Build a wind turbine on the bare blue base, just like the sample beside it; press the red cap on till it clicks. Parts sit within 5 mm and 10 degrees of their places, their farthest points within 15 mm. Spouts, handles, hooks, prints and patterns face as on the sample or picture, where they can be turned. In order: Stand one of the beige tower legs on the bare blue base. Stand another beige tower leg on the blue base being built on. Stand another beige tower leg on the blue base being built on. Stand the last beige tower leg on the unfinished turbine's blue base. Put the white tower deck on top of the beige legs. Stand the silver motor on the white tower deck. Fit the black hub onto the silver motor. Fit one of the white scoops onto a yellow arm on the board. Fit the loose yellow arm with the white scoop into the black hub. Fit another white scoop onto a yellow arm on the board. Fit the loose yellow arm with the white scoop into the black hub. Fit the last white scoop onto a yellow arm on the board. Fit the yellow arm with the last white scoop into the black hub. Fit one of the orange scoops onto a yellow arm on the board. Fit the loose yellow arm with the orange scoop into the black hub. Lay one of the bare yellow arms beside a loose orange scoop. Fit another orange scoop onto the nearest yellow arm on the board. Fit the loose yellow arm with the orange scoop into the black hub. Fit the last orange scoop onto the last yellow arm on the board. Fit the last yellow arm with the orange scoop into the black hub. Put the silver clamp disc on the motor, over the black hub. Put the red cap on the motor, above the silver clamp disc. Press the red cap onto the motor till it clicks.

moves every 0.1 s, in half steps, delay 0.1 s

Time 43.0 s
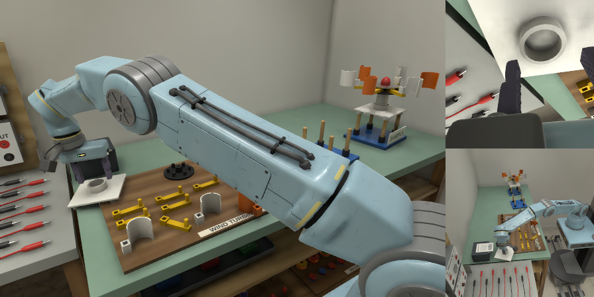C525 R411595409510600501599490514057e469529360

R505530508
R504514500
R500506500500500500479
hold
hold
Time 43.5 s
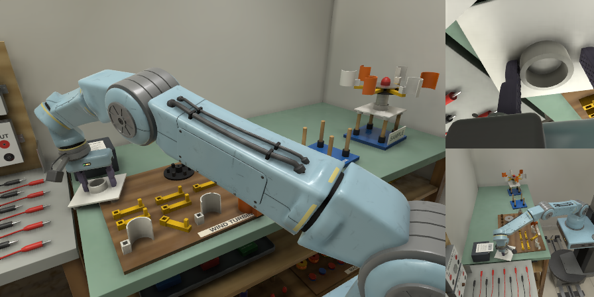C525 R412599410510599501599490514048e469531360

hold
hold
hold
R500496500
R500482500
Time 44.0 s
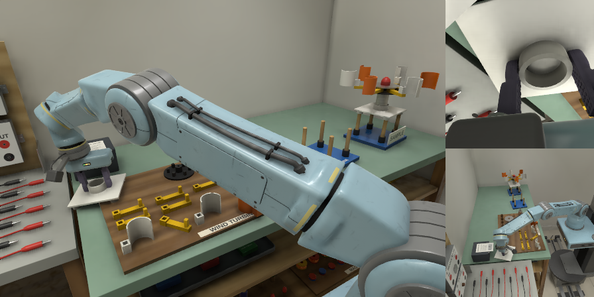C525 R412599410510599501599490514045e469531360

R503464502
R528454508500498500500
R559454515499494502500
R588458521499492502500
R606468523499490502500
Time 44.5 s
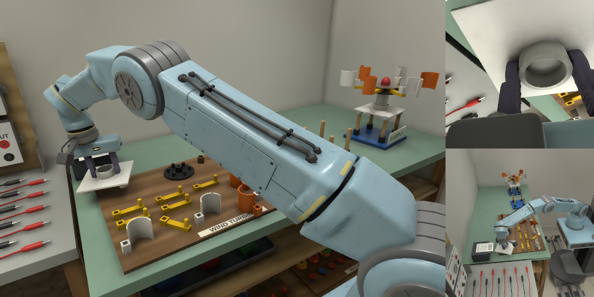C525 R423588413509600501598491517045e477516360

R615472526499490502500
R620472529499490502500
R620472529497488501500
R621472528498488499500
R621472528500490500500
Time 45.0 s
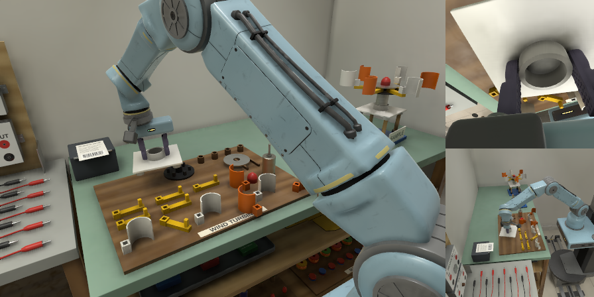C525 R456581421507600501596493527045e496495362

R620472529499490502500
R620472529499488502500
R620472529499488502500
R619472528499490502500
R619474528499490502500
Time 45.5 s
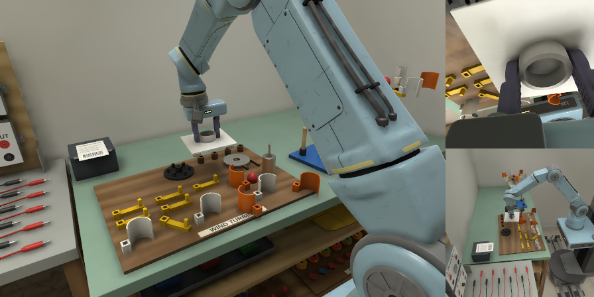C525 R489573429505600500593495537045e516484364

R619474528499488502500
R619472528500488500500
R621472528500490500500
R620474527499490502500
R622472530499490502500
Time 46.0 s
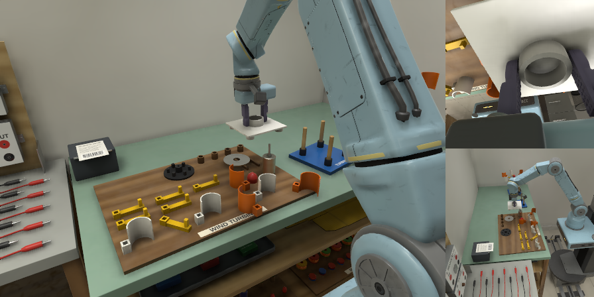C525 R518567436503600500589497546045e530480364

R620472529501490503500
R619474528501488503500
R619474528499488502500
R620482529500490500500
R617492527502490501500
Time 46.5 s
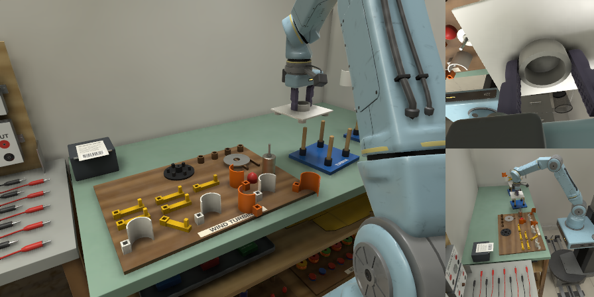C525 R555560445501600500583499556045e549481369

R595522521501492503500
R566554515499494502500
R534560509
R514548504
R502524501
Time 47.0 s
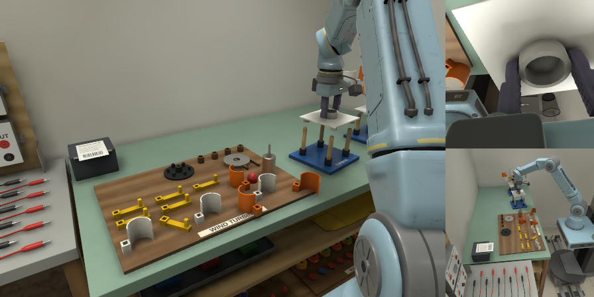C525 R571570449500600499580501560045e557486375

R500508500
hold
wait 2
R497502501
R496506502501498498500
R496508502
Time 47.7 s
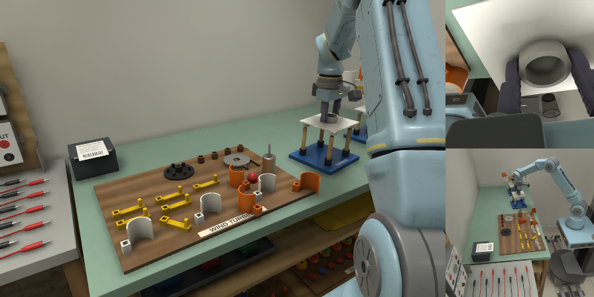C525 R571572449500600500580500560045e557487376

R499506502
R500504500
R500504500
R500504500
R500504500
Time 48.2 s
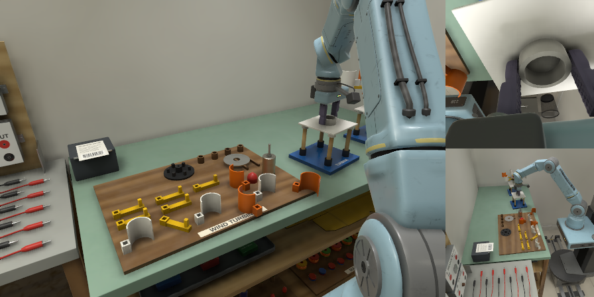C525 R570574449500600500579500561045e557488377

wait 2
R500504500
R500506500500502500500
R500510500
R500512500
R500512500
R500512500
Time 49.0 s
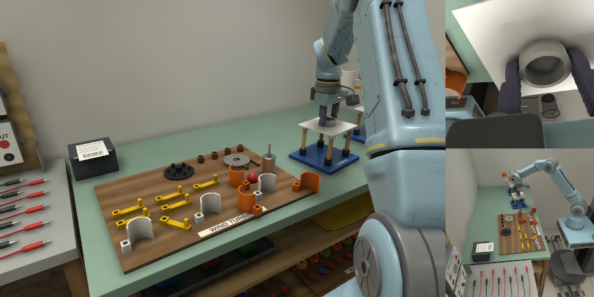C525 R570575450500600500580499560045e557488378

R500514500
R498514499
R498516499
R498520499
R498524499
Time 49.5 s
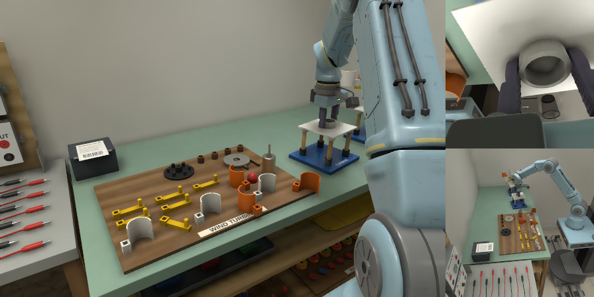C525 R570576450501600501580499560045e557488378

hold
R498522499496500502500
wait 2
R500512500499500502500
R500502500500500500513
hold
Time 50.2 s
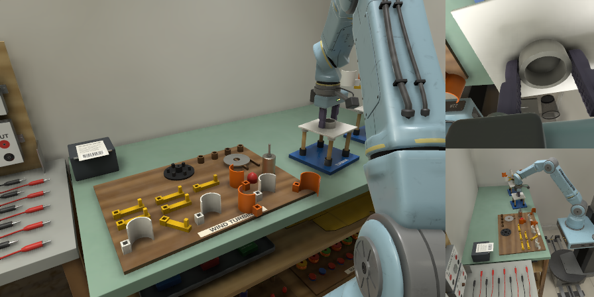C525 R570576450501600501580498560045e557488378

R500498500
hold
R500496500
R498484499
R495470497
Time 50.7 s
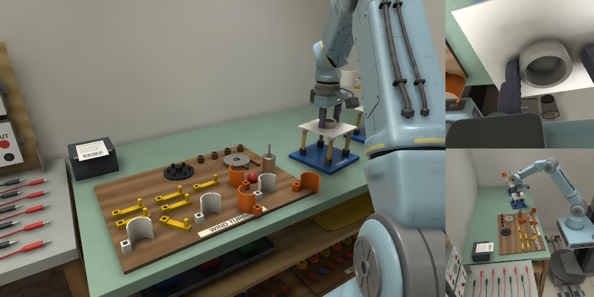C525 R570576449501600501580498560058e557488377

R486456492500504500500
R471454487500512500496
R440474475500524500500
R413502463499536502497
R394516454499542502500
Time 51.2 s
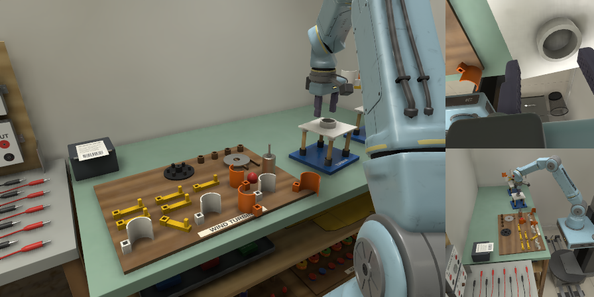C525 R563567446501600501585498552055e552483371

R388518453499546502497
R387518452499548502500
R391522452499546502500
R407538460499538502500
R427552469499530502500
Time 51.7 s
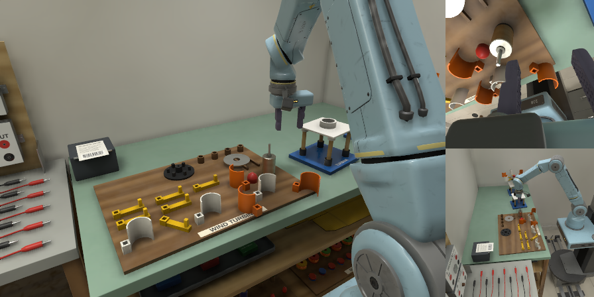C525 R531573432500600501600500508049e534478363

R459552482499518502500
R484540492499506502497
R497524498
R500508500500500500500
hold
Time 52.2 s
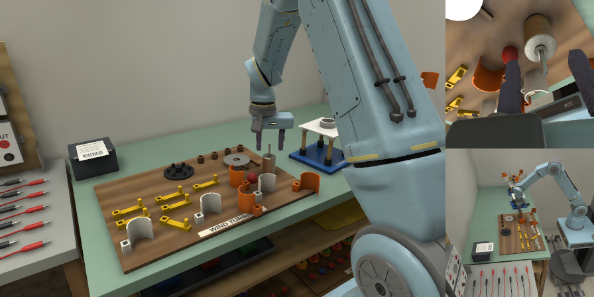C525 R523583428499600500600501497046e530481365

hold
hold
hold
R502508501
R502518501499500497500
R504532500
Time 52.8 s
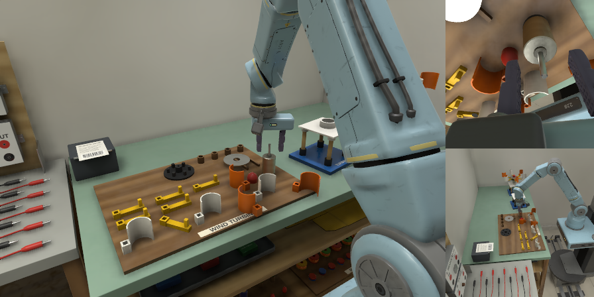C525 R523585428500600500600500497046e530482366

R504540500
R504534500
R501524498
R501510498
R502502501500500500480
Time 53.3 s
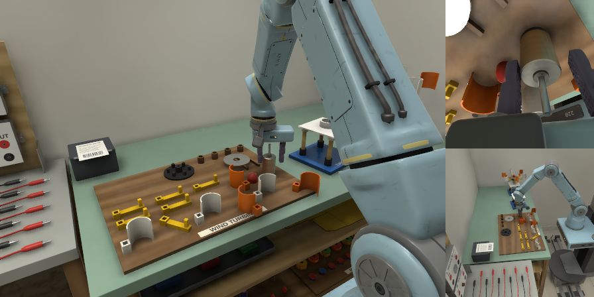C525 R524592428500600500600500497046e529485370

hold
R500500500
hold
hold
hold
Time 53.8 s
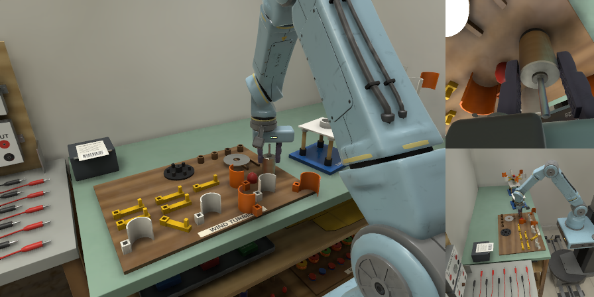C525 R524592428500600500600500497035e529485370

R500498500
R500482500
R507460504500502500500
R530438516
R557424530500504500500
R582422543500506500500
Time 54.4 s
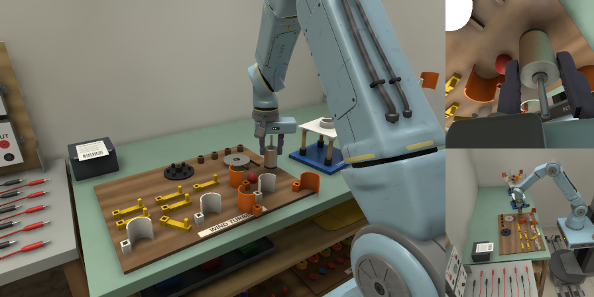C525 R528582431500600500600500496035e533481366

R595426549500506500500
R598432551500506500500
R596432550500506500500
R595432551500504500500
R592438549500504500500
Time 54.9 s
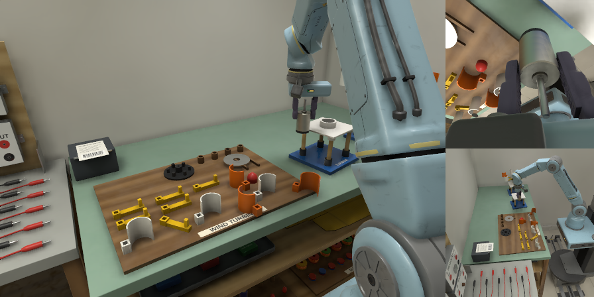C525 R551564443500600500600500490035e543481369

R580462542500506500500
R563492532
R535520519503502499500
R515532509
R503522502
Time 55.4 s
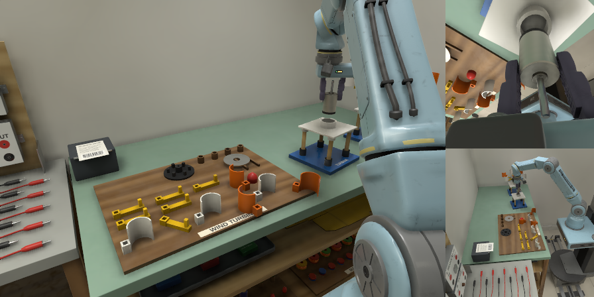C525 R570559453500600500599500487035e552487377

hold
hold
hold
R498500499
R498502499
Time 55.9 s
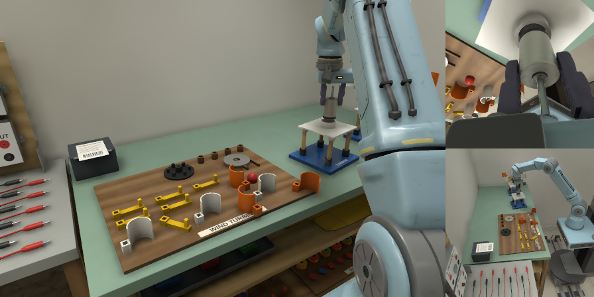C525 R571561453500600500599500487035e552487377

R499506502
R499508502
R500508500
R498504499
R500504500
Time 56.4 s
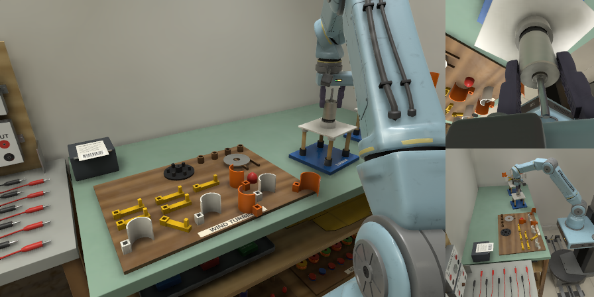C525 R570562453500600500599500487035e552488377

R500504500
R500504500
R500506500
R500508500
R500508500
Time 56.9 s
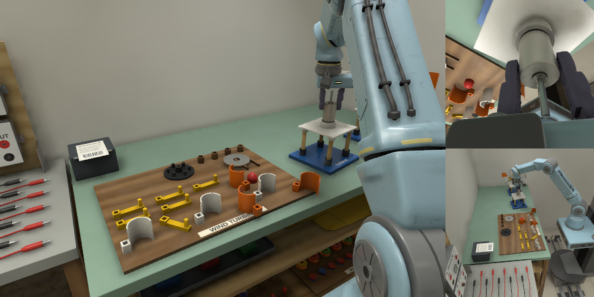C525 R570564454500600501599500487035e552488378

R500508500
R501508498
R500508500
R500508500
R500508500
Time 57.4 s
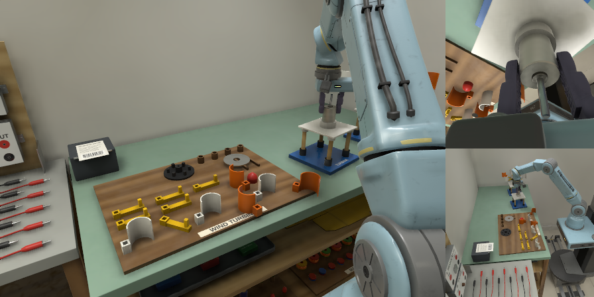C525 R570567454500600501599500487035e552489378

hold
hold
R500502500499500502512
hold
hold
hold
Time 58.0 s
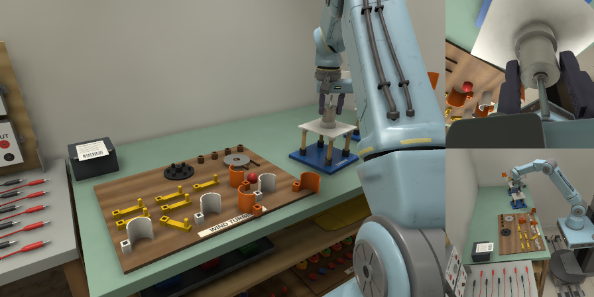C525 R570567454500600500599500487047e552489379

R498492499
R497476501
R497446501
R497412501
R486402496
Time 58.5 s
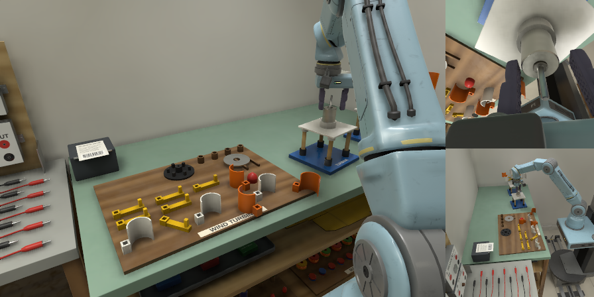C525 R570562454500600500599500487047e552488377

R465422492498502499500
R436464489498504499497
R409508484500506500500
R393538479500506500495e443488479
R385550477500506500500
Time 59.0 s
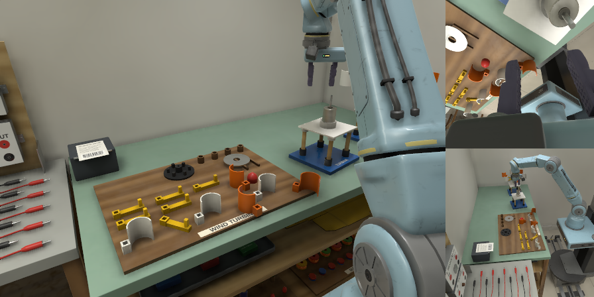C525 R557547451500600500599500484044e546483371

R385550477500506500500
R387550478500508500500
R384552478500508500495
R384552478500506500500
R388550476499506502500
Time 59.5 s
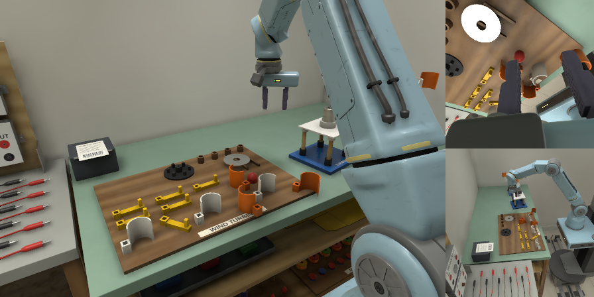C525 R525561445500600500597500477037e530483368

R385552477499506502500
R384552478500506500496
R387552478500506500500
R387550478500506500500
R387550478500508500500
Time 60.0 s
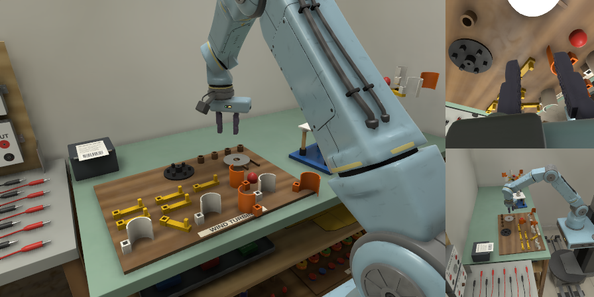C525 R491577437500600499596500471033e510490368

R387550478500508500496
R391550478499506502500
R410540482499504502500
R440526487500504500500
R467514492
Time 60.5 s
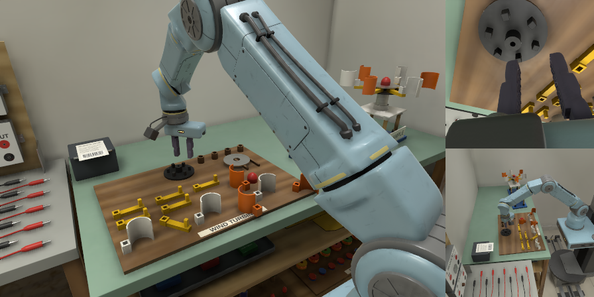C525 R464589432500600499594500466029e496501367

R487506499
R497502501
hold
hold
R503508507
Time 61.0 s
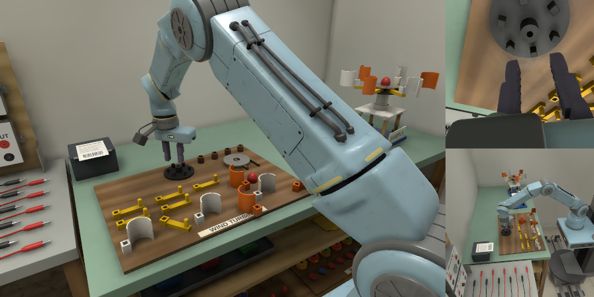C525 R461590431500600499594500465029e494502367

R507518511
R510532518502498501500
R510538518
R510536511500498500500
R505526503
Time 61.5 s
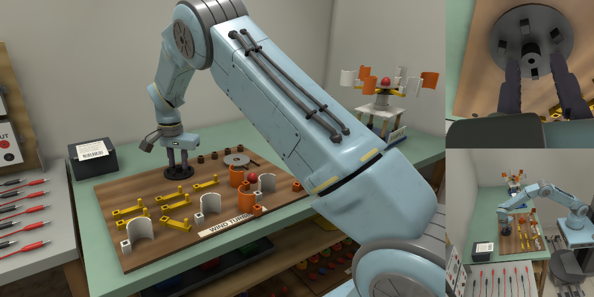C525 R463598435500600500594500466029e494506372

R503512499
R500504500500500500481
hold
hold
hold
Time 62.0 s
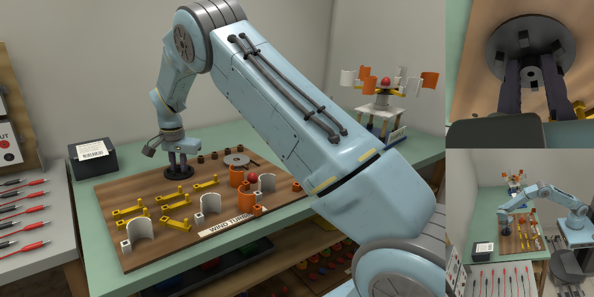C525 R463600435500600500594500466020e494507372

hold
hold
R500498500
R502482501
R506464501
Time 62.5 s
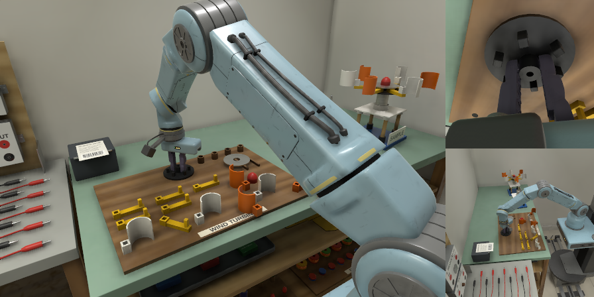C525 R463599435500600500594500466019e494507372

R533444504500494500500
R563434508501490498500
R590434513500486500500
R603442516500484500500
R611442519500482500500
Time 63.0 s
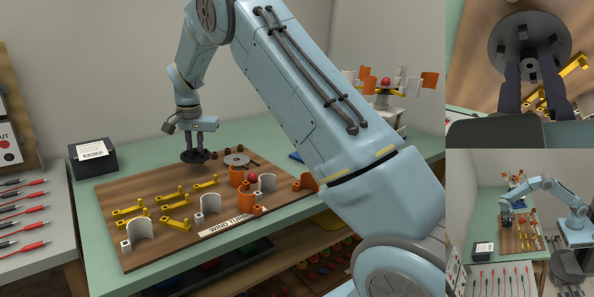C525 R482582438500600500597500476019e507494370

R612442517500482500500
R610444516500482500500
R612444517501482498500
R610444516500482500500
R612444517500482500500
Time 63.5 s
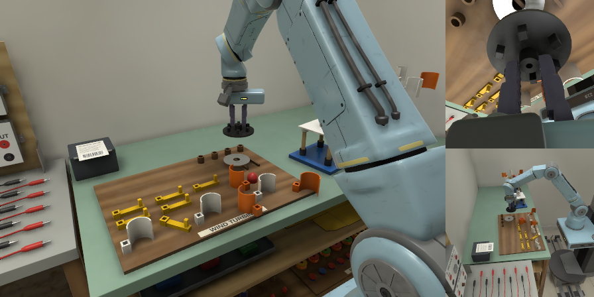C525 R512567442499600500600501493019e526484368

R613442518500484500500
R612442517501482498500
R605446515501482498500
R597450515500484500500
R573464512498490499500
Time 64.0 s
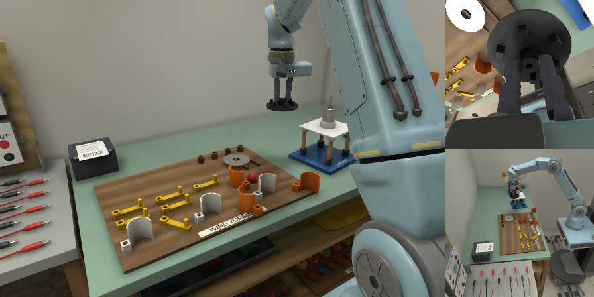C525 R539553446500600501600500508019e538481367

R545478507500494500500
R521490504500496500500
hold
hold
hold
